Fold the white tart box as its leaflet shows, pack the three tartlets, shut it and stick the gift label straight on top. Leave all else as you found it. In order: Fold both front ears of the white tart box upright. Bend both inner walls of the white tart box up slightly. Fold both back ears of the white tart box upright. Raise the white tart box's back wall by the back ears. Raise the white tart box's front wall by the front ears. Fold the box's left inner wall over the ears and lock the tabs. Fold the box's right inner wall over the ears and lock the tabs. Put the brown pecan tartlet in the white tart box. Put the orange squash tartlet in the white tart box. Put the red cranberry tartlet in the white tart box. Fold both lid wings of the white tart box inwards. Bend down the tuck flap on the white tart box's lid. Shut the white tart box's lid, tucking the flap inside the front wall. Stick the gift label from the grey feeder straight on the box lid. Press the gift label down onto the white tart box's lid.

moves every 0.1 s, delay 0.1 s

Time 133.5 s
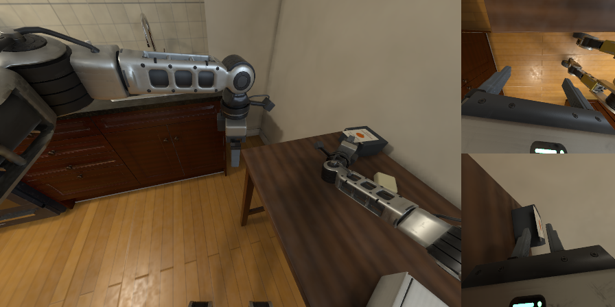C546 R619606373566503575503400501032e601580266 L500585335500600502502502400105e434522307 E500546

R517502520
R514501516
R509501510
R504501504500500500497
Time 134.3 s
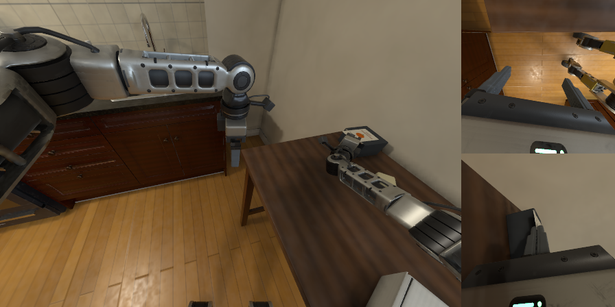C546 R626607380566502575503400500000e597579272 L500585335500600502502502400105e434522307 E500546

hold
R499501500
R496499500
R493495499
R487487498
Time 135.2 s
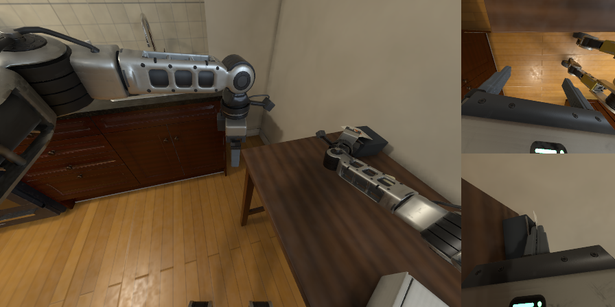C546 R619598379566505575505400501000e600577270 L500585335500600502502502400105e434522307 E500546

R498483499
R500469499
R497452496
R487450483
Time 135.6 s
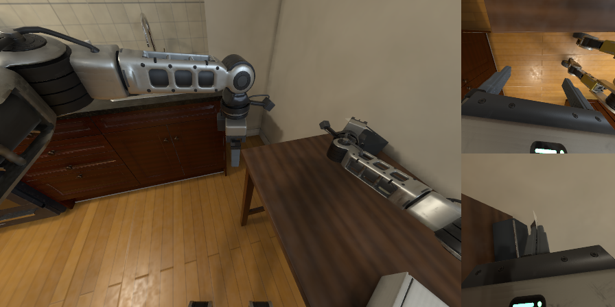C546 R618586378566505575506400501000e604574269 L500585335500600502502502400105e434522307 E500546

R478458471
R474470465e515489486
R475478466
R479485472
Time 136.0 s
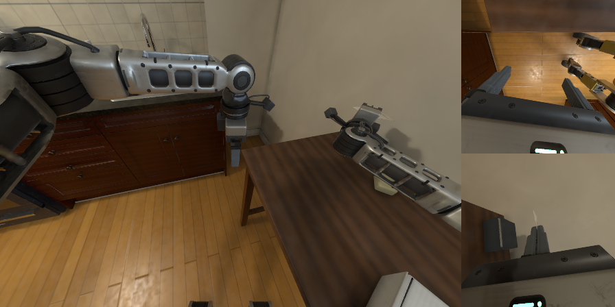C546 R609570366565505576506400501000e611569264 L500585335500600502502502400105e434522307 E500546

R485490480
R492495490
R498499497
hold
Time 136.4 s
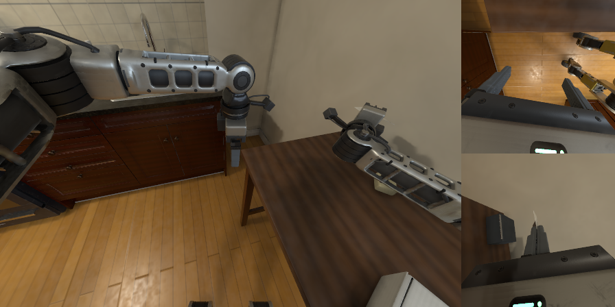C546 R604566359565505575506400501000e613568261 L500585335500600502502502400105e434522307 E500546

hold
B499500498
B499500491
B500500480
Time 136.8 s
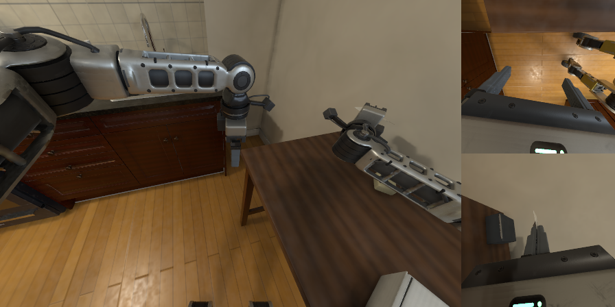C546 R604566359566505575506400501000e613568261 L500585335500600502502502400105e434522307 E500546

R501500499 L501500500 B501500469
B500500459
B500500451
R501500499 L501500499 B500500443
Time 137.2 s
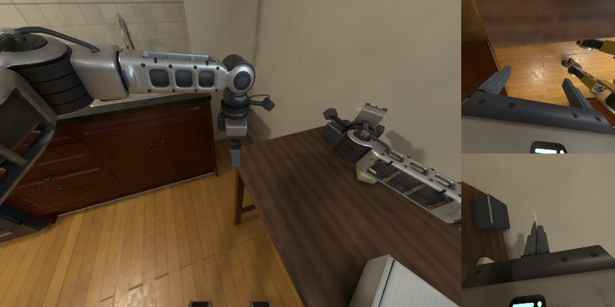C546 R604566359566505575506400501000e613568261 L500585335500600502502502400105e434522307 E500546

B500500435
R501500500 B500500429
R501499499500501501500 B500500425
B500500422
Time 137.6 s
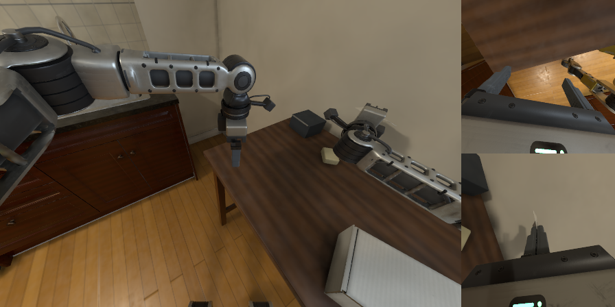C546 R604566358566506575507400501000e613567261 L500585335500600502502502400105e434522307 E500546

R500500500500500500500 B500500420
B500500419
B500500420
B500500423
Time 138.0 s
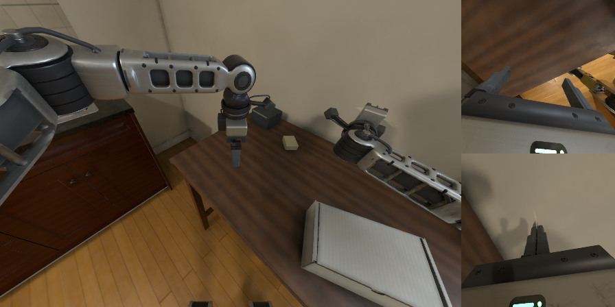C546 R604566358566506575507400501000e613567261 L500585335499600502502502400105e434522307 E500546

B500500427
B500500432
B500500438
B500500445
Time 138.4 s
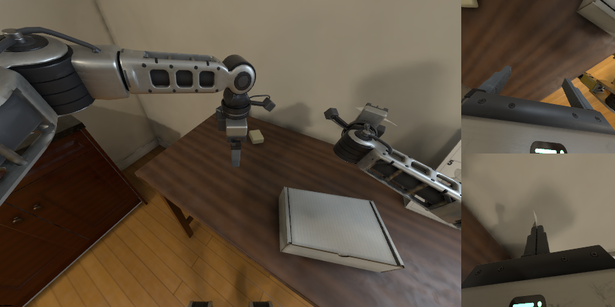C546 R604566358566506575507400501000e613567261 L500585335499600502502502400105e434522307 E500546

B500500454
R499500501 B500500463
B500500473
L499500500 B500500484
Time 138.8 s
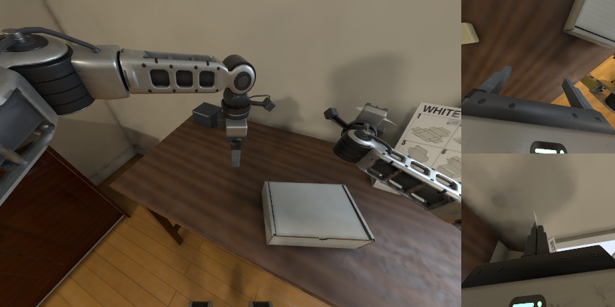C546 R604566359566506575507400501000e613568262 L500585335499600502502502400105e433522306 E500546

R498500501
hold
hold
hold
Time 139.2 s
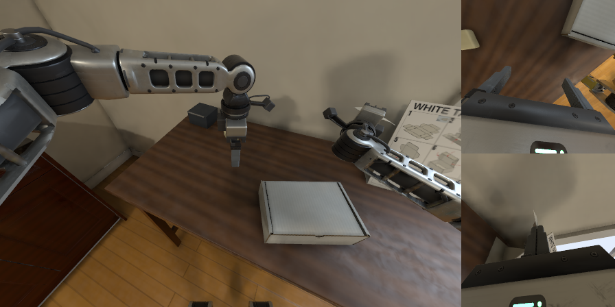C546 R604566359566505575507400501000e613568262 L500585335500600502502502400105e434522307 E500546

R499501498500499500500 L501500499500499500490
R492504489500493500500 L508501495498492498500
R483509478500485500500 L516503490497483495482
R474514465500476500500 L525505485496474493500
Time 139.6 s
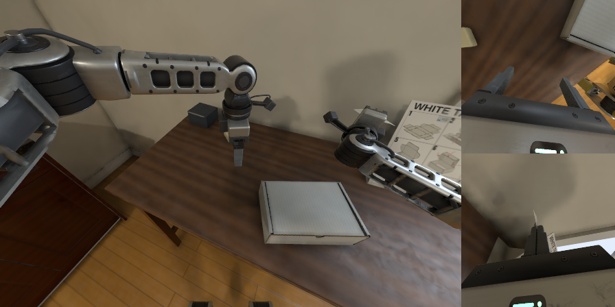C546 R600568354557505582507400502000e617565255 L503586333503600500515499401077e435523307 E500546

R466517456501470500500 L532506481494468491481
R462519452500467500500 L535506480493465490500e508506501
R460521450499467500500 L534505481493464490482e508505501
R460521449499467500500 L534505481493464490500e508505501
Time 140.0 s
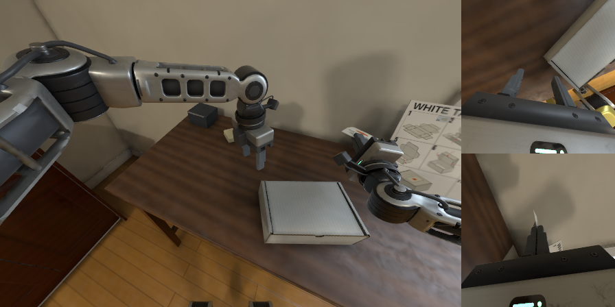C546 R587575337521505598505400504000e626548241 L516588326516599496554488417043e438525308 E500546

R460520448500466500500 L534506481494464490482e509505501
R461520447500466500500 L534506482494464490500e508502500
R462521446500467500500 L534506482493465489487
R465519449500469500500 L531505484494467490500
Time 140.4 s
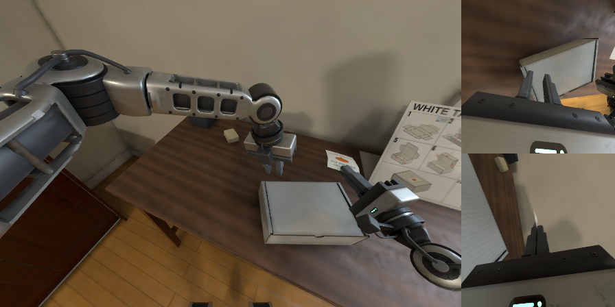C546 R570584314473505596502400506000e628528238 L530591318532595500586471457008e442527308 E500546

R469517454500472500500 L527503486495471492493
R475514463500478500500 L521503489496477493500
R483510473500484500500 L515503492496483495500
R491505486500491500500 L508501496498491497500
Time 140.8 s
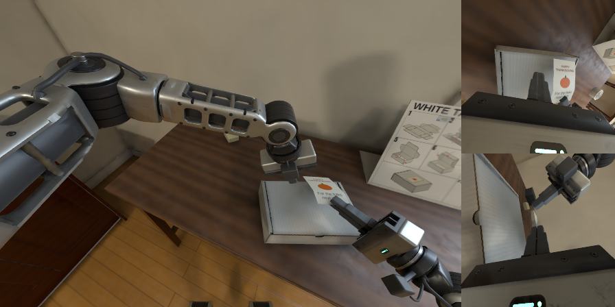C546 R558590296441506580500400507000e627526238 L541592313541591508591459495000e447527308 E500546

hold
hold
hold
R500500500
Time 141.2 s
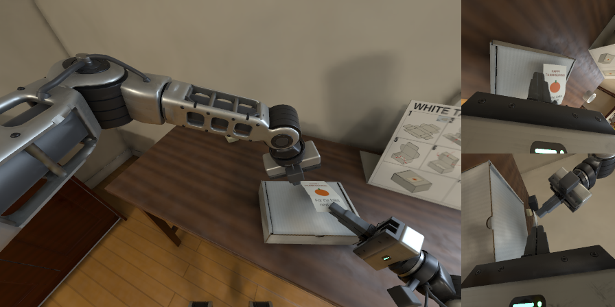C546 R557591294437506577500400507000e627526238 L543592312542590509590457499000e449528308 E500546

R500502500 L505501500
R501512498497500500500 L534505500e534503495
R502522496494501500500 L560511500500501500500e561511488
R503525495493501500500 L547517499
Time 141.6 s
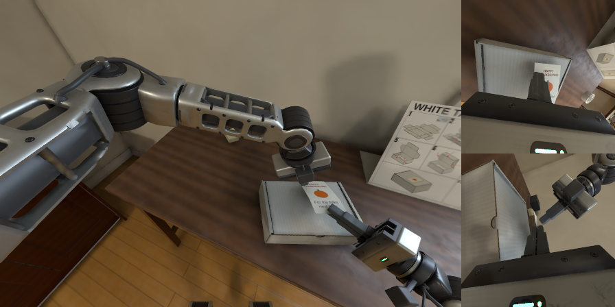C546 R557594293437508577500400510000e628528238 L552594312543590508590457499000e455529307 E500546

R501521497493500500500 L517520500
R499513499 L500519501500500500500
R499507500 L499517501
L501514500
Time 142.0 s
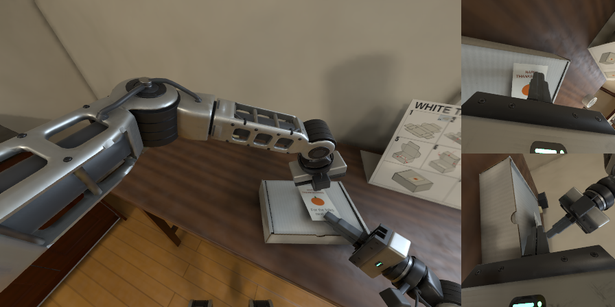C546 R558601292437513577500401517000e628532237 L560601312542590508591458499000e467534304 E500546

L500511500
L499507500
hold
hold
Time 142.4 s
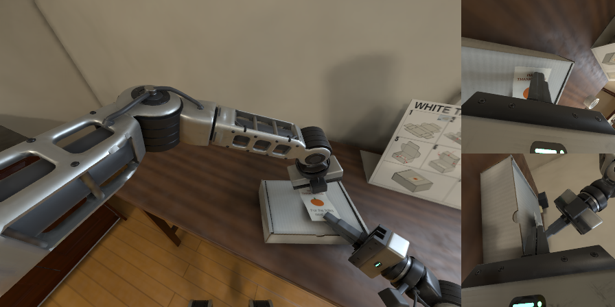C546 R558601292437514577500401517000e628532237 L560604312543590508590457498000e467536304 E500546

R500499500500500500515
R500497500
hold
hold
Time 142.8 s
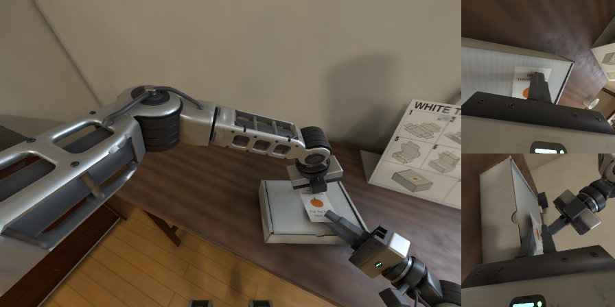C546 R558600292437513577500401517015e628532237 L560604312543590508590457498000e467536304 E500546

R501499499
R503498496
R510497488
R517495480 L500503500
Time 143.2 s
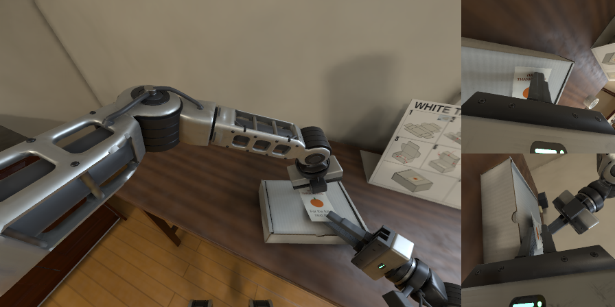C546 R559600290437514577500401517015e628529238 L560604312543590508590457498000e467536304 E500546

R523490472 L500499498
R527483469500500500521 L500495494
R526479475e495469507 L499495481
R523477483500500501529 L499498471
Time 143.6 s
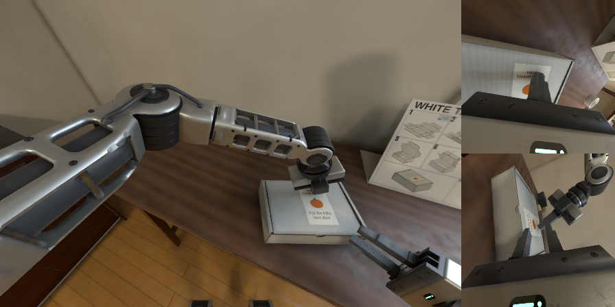C546 R570594278438514577499402518036e626517241 L560603308542590508591458499000e467535304 E500546

R523477488 L499505476
R523477488500500500521 L500509489
R523477489 L500506498
R521479489
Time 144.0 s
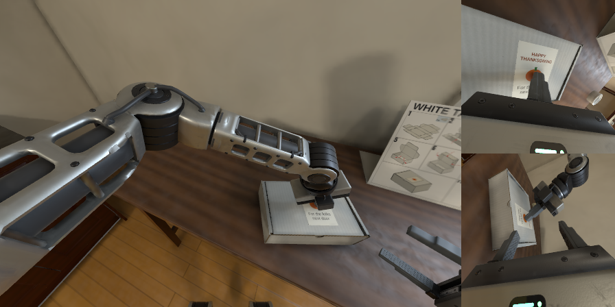C546 R579585273438514577499402518080e623509244 L560605302542590508591458499000e468535304 E500546

R513487493 L500499498
L500495494
L500495481
R500500500 L499498471
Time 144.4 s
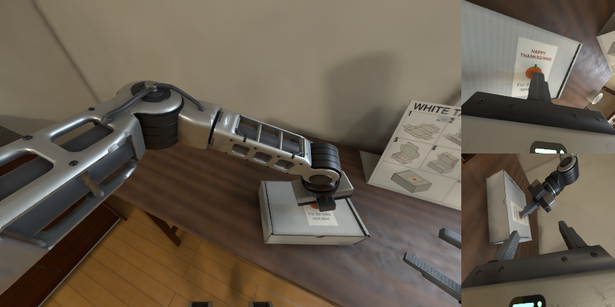C546 R583581271438514577500402518080e621503246 L560604300542590508591458499000e468535304 E500546

L499504477e506496498
L500509489
L500507497
L500502499
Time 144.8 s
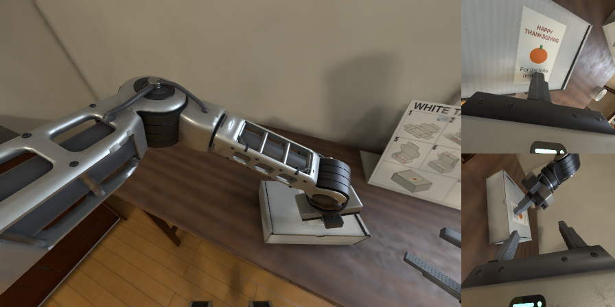C546 R583580271438514577500402518080e621503246 L560605292542590508591458498000e470533303 E500546

L500494499
L498483499500500500530
L491462501
L478446500500500500540e473467507
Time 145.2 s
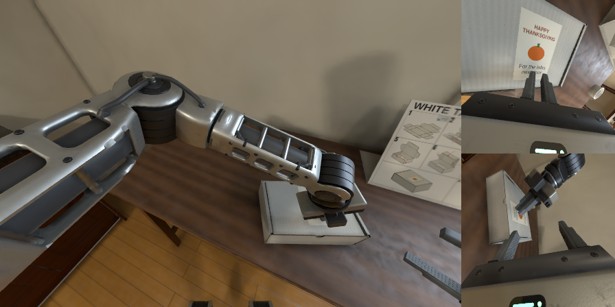C546 R583580271438514577500402518080e620503246 L559600292542590508591458499027e469531303 E500546

L453444497500500500540e452462509
L435453493500500500527e436466507
L452473494
L482491497
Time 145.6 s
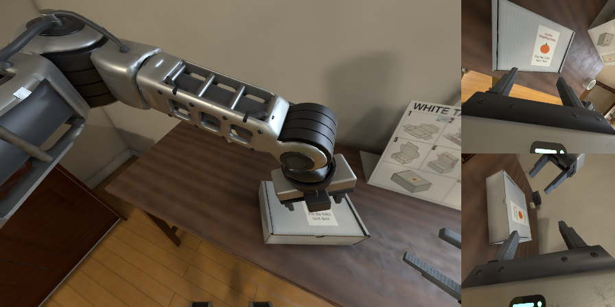C546 R584580271437514577500402518080e621503246 L538578290543590509590457498080e447516306 E500546

hold
hold
hold
hold
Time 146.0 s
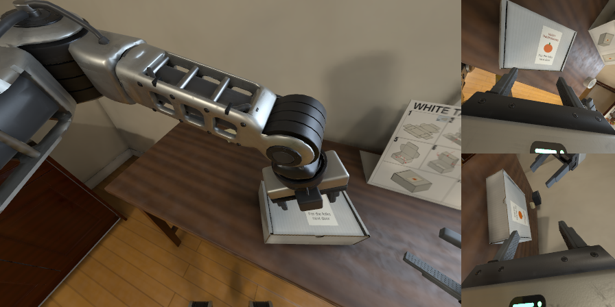C546 R583581271438514577500402518080e621503246 L537578290543590509590457499080e446516306 E500546

hold
hold
hold
hold
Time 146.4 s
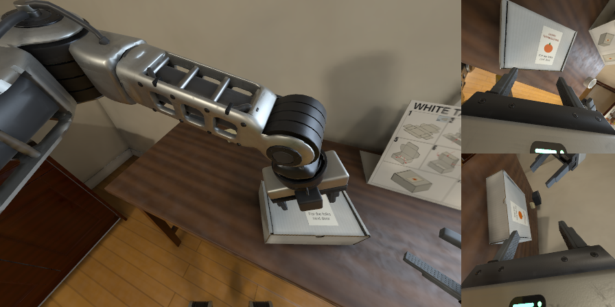C546 R583581271438514577500402518080e621503246 L537578290542590508591458499080e446516306 E500546

hold
hold
hold
hold
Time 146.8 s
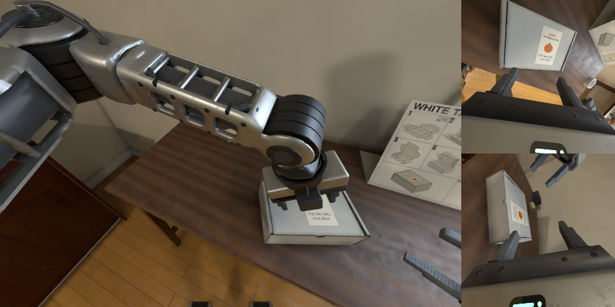C546 R583581271438514577500402518080e621503246 L537578290542590508591458499080e446516306 E500546

done
